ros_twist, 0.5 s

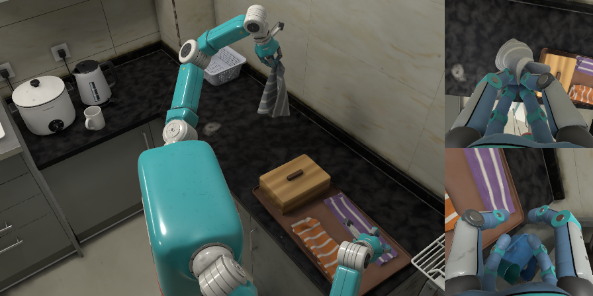R 541 -226 162, 67 41 -62, 64 -74 21, 36, tips 0 -25 123, 24 0 123, 0 25 123, -25 0 123. L 446 401 458, 35 12 -93, 89 -35 29, 0, tips 0 6 123, 5 0 121, 0 -6 125, -4 0 126. Base. Camera -28 -786 1259, 15 71 -69, 96 -27 -7

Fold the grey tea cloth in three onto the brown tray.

right_twist: {linear: {x: -0.023, y: 0.020, z: 0.003}, angular: {x: 0.22, y: 0.02, z: -0.13}}
right_gripper: {position: 0.036}
right_thumb: {thumb_x: 0.000, thumb_y: 0.000, thumb_z: 0.000}
right_index: {index_x: 0.000, index_y: 0.000, index_z: 0.000}
right_middle: {middle_x: 0.000, middle_y: 0.000, middle_z: 0.000}
right_ring: {ring_x: 0.000, ring_y: 0.000, ring_z: 0.000}
left_twist: {linear: {x: 0.034, y: -0.109, z: 0.006}, angular: {x: -0.04, y: -0.03, z: 0.01}}
left_gripper: {position: 0.000}
left_thumb: {thumb_x: 0.000, thumb_y: 0.000, thumb_z: 0.000}
left_index: {index_x: 0.000, index_y: 0.000, index_z: 0.000}
left_middle: {middle_x: 0.000, middle_y: 0.000, middle_z: 0.000}
left_ring: {ring_x: 0.000, ring_y: 0.000, ring_z: 0.000}
cmd_vel: {linear: {x: 0.000, y: 0.000}, angular: {z: 0.000}}
